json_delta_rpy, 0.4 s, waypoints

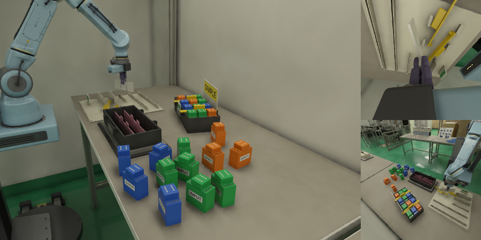R 513 13 143, 0 0 -100, -90 -44 0, 2. Base. Camera 166 -1209 441, 45 81 -38, 88 -48 1

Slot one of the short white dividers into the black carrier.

{"arm": {"position": {"x": -29.1, "y": -149.0, "z": 0.9}, "rotation": {"roll": -0.2, "pitch": 0.0, "yaw": 24.7}, "grip": 0.00}}
